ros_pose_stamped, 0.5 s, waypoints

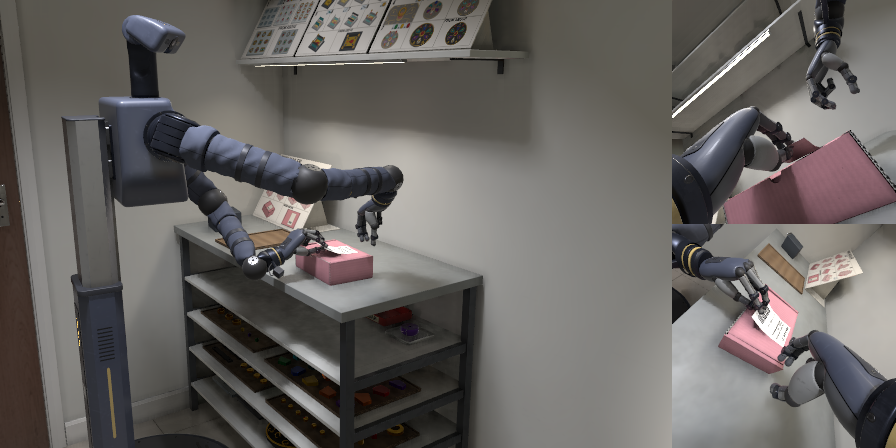R 618 -217 989, 5 0 -100, 5 100 0, 36, tips 15 22 125, 23 73 125, 6 73 125, -10 40 66, -22 39 60. L 532 -86 946, 95 1 -31, -31 0 -95, 0, tips 15 -42 124, 24 -52 125, 6 -53 125, -10 -43 56, -22 -41 51. Base. Camera -323 -1710 1457, 47 85 -23, 87 -49 0
right_pose: {position: {x: 0.6176, y: -0.2172, z: 0.9888}, orientation: {x: 0.023, y: 0.999, z: 0.001, w: 0.027}}
right_gripper: {position: 0.0361}
right_thumb: {thumb_x: 0.0150, thumb_y: 0.0215, thumb_z: 0.1246}
right_index: {index_x: 0.0233, index_y: 0.0726, index_z: 0.1252}
right_middle: {middle_x: 0.0062, middle_y: 0.0727, middle_z: 0.1251}
right_ring: {ring_x: -0.0097, ring_y: 0.0403, ring_z: 0.0661}
right_little: {little_x: -0.0215, little_y: 0.0392, little_z: 0.0598}
left_pose: {position: {x: 0.5315, y: -0.0858, z: 0.9464}, orientation: {x: -0.575, y: 0.569, z: -0.413, w: 0.418}}
left_gripper: {position: 0.0000}
left_thumb: {thumb_x: 0.0147, thumb_y: -0.0416, thumb_z: 0.1237}
left_index: {index_x: 0.0237, index_y: -0.0517, index_z: 0.1254}
left_middle: {middle_x: 0.0058, middle_y: -0.0531, middle_z: 0.1245}
left_ring: {ring_x: -0.0101, ring_y: -0.0428, ring_z: 0.0558}
left_little: {little_x: -0.0218, little_y: -0.0414, little_z: 0.0510}
base: {forward: 0.0000, left: 0.0000, turn_left: 0.000}

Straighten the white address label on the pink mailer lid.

right_pose: {position: {x: 0.6177, y: -0.2170, z: 0.9887}, orientation: {x: 0.023, y: 0.999, z: 0.001, w: 0.027}}
right_gripper: {position: 0.0359}
right_thumb: {thumb_x: 0.0151, thumb_y: 0.0214, thumb_z: 0.1246}
right_index: {index_x: 0.0233, index_y: 0.0722, index_z: 0.1255}
right_middle: {middle_x: 0.0062, middle_y: 0.0726, middle_z: 0.1248}
right_ring: {ring_x: -0.0098, ring_y: 0.0403, ring_z: 0.0654}
right_little: {little_x: -0.0211, little_y: 0.0395, little_z: 0.0595}
left_pose: {position: {x: 0.5339, y: -0.0857, z: 0.9530}, orientation: {x: -0.575, y: 0.570, z: -0.412, w: 0.418}}
left_gripper: {position: 0.0005}
left_thumb: {thumb_x: 0.0147, thumb_y: -0.0392, thumb_z: 0.1239}
left_index: {index_x: 0.0229, index_y: -0.0539, index_z: 0.1255}
left_middle: {middle_x: 0.0058, middle_y: -0.0553, middle_z: 0.1247}
left_ring: {ring_x: -0.0104, ring_y: -0.0423, ring_z: 0.0559}
left_little: {little_x: -0.0214, little_y: -0.0413, little_z: 0.0510}
